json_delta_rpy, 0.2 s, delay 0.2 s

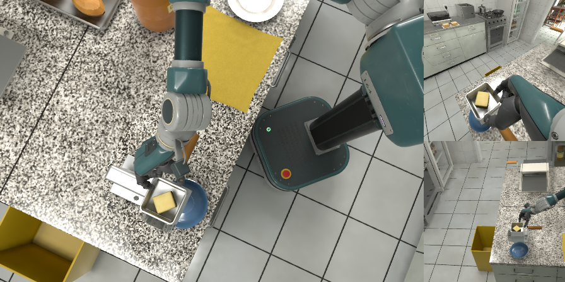R 568 17 1205, -5 53 -85, 97 -19 -17, 33, tips 15 14 125, 15 79 126, 6 44 74, -10 40 66, -22 40 59. Camera 481 68 2055, -5 -12 -99, -94 35 0

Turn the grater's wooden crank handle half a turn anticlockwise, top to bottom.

{"arm": {"position": {"x": -8.9, "y": -10.8, "z": -0.3}, "rotation": {"roll": 2.9, "pitch": 4.8, "yaw": -5.4}}}
